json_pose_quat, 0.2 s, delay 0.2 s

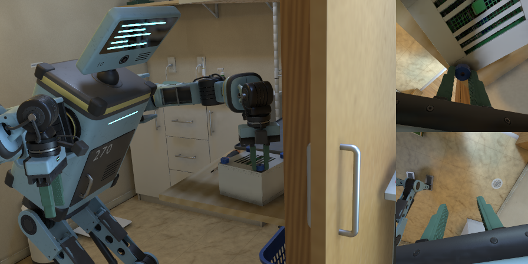R 290 -473 172, 0 0 -100, 39 -92 0, 50. L 621 2 122, 0 1 -100, 90 43 0, 24. Base. Camera 939 -1121 542, -40 88 -26, 92 39 -7
{"right": {"position": [0.290, -0.473, 0.172], "rotation": [0.000, -0.980, -0.199, 0.000], "gripper": 0.050}, "left": {"position": [0.621, 0.002, 0.122], "rotation": [0.001, -0.536, -0.844, -0.003], "gripper": 0.024}, "base": [0.000, 0.000, 0.000]}

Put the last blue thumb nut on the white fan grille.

{"left": {"position": [0.617, 0.002, 0.122], "rotation": [0.004, -0.863, -0.505, 0.000], "gripper": 0.000}}
